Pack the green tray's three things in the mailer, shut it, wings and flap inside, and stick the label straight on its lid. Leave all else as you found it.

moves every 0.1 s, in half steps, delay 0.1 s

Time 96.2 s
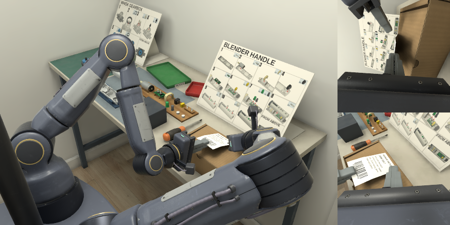C534 R546664455483557580598500521000e539591344 L525665447575521563484598486000e464588450

R468530534
R481522517 L498500500
R492514508
hold
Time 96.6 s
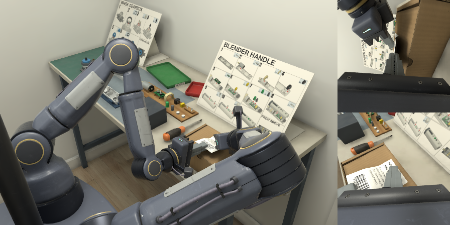C534 R540669462483557580598500521000e540594349 L524666447575520563485598487000e464589450

R500510498
hold
hold
L498498500500500500510
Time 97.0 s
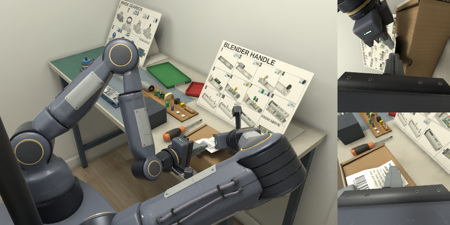C534 R540669462483557581598499521000e540595349 L524666447575520563485598487000e464589450

hold
hold
hold
hold
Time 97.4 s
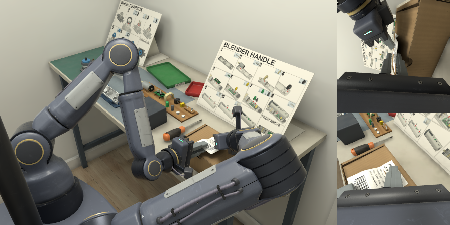C534 R540669462483556581598499521000e540595349 L524666447575520563484598487010e464589450

hold
L492498494
L481494487
L467488478498500500540
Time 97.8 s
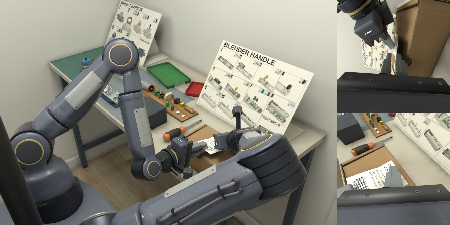C534 R540669462483556581598499521000e540595349 L523666446575520563484598487010e464588449

L454480471498500500540e492488496
R493510490 L441468483492502498540
R485510479 L428454508480504497540
R476510467 L422444532470504498540
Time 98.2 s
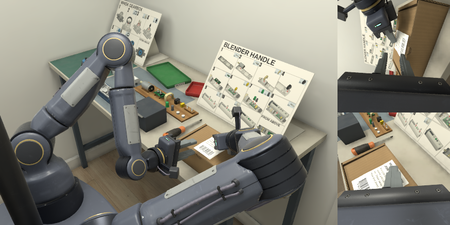C534 R539669460483556581598499521000e540594347 L511659443576525560485597479043e456581452

R466510462 L424444546466506498527
R464510458 L429448552464506500500e300418533
R464510458 L437454550466504502500e293430496
R464512460 L444454545470502502500
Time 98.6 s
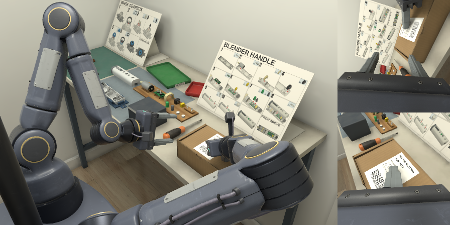C534 R532670452483556581598499521000e540593340 L496648453578539549484588456070e415563458

R464510462 L452460539474502501500
R464510466 L462470530478502503500
R467510482 L477484519
R472508500 L492494504496500500500
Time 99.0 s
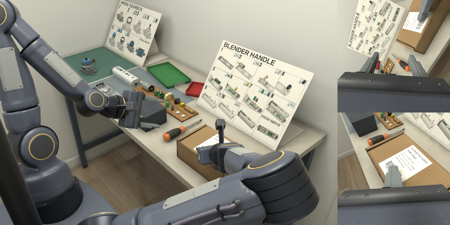C534 R524670446483557581598499521000e540593335 L487642460578546542483580443070e390556442

R483508517 L500500500
R495508526
R516508529
R534506532
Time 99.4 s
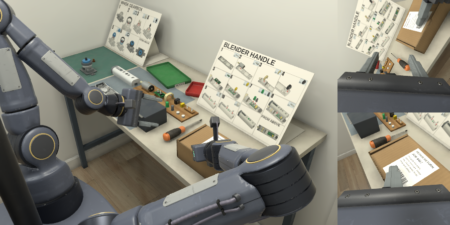C534 R524670452483557581598499521000e540593340 L487642460578547541483580443070e390556442

R544506534
R546506533
R550506531e504514532
R548506529
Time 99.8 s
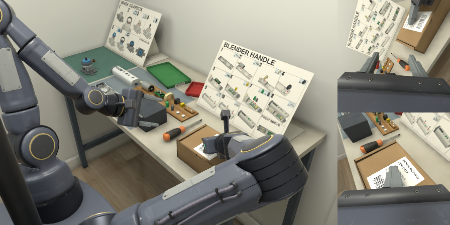C534 R533669459483557581598499521000e540594347 L487642460578547541483580443070e390556442

R546508525
R533508516
R520508507
hold
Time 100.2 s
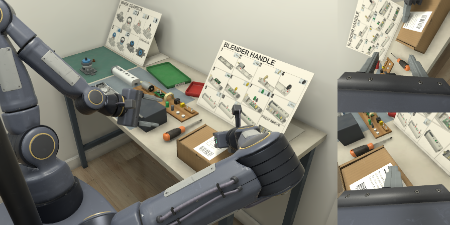C534 R541669464483557581598499521000e540595350 L487642460578547541483580443070e390556442

hold
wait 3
L500500498
hold
L500498498
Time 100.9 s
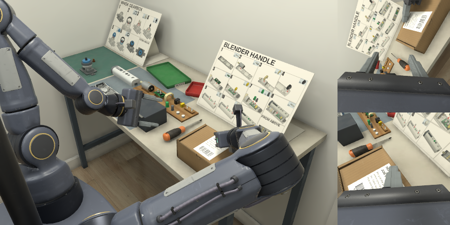C534 R541669464483557581598499521000e540595351 L487642460578547541483580443070e390556442

hold
hold
R499488486
R500466472498500500540
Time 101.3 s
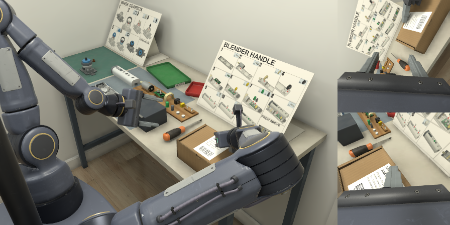C534 R541669463483557580598500521000e540594350 L488642460578547541483580443070e390556442

R501444452500500500540
R500438432500500500540
R499442418500500500540
R499450416500498500540
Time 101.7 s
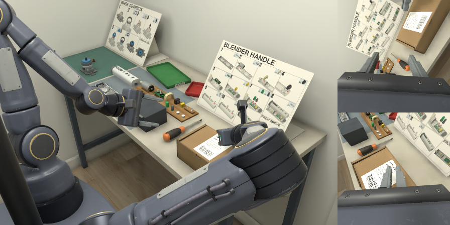C534 R541657450483557580598499521023e534584337 L488642460578547541483580443070e390556442

R499454414500498500540
R499456412500500500533
R499460410
R497462412
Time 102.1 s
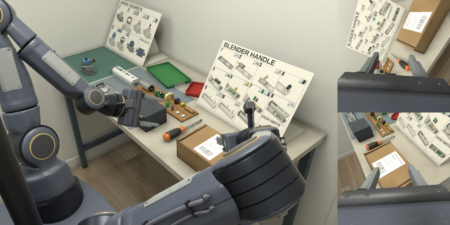C534 R542647431484557580598499520071e525575321 L488642460578547541483580443070e390556442

R498470426
R499476442
R498486468
hold
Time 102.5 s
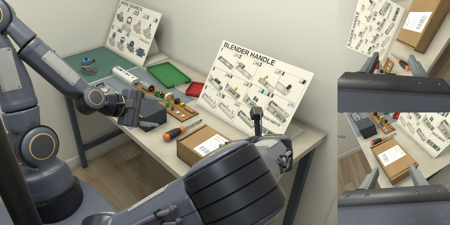C534 R541642418483557580598499521071e516570313 L488642460578547541483580443070e390556442

hold
hold
hold
hold
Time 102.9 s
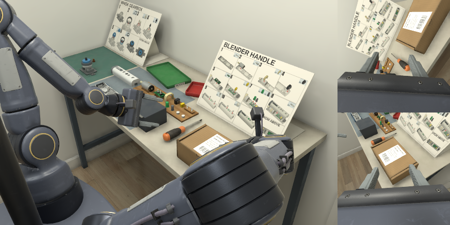C534 R541642418483557580598500521071e516570313 L488642460578547541483580443070e390556442

hold
hold
hold
hold
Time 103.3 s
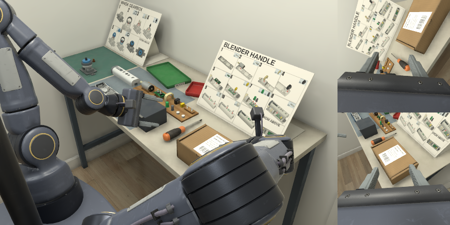C534 R541642418483557580598500521071e516570313 L488642460578547541483580443070e390556442

hold
hold
hold
hold
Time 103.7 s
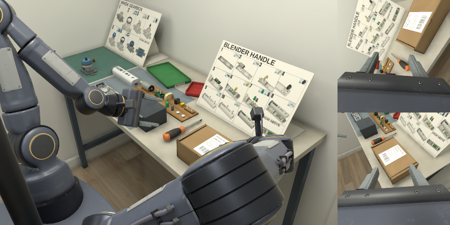C534 R541642418483557580598500521071e516570313 L488642460578547541483580443070e390556442

done
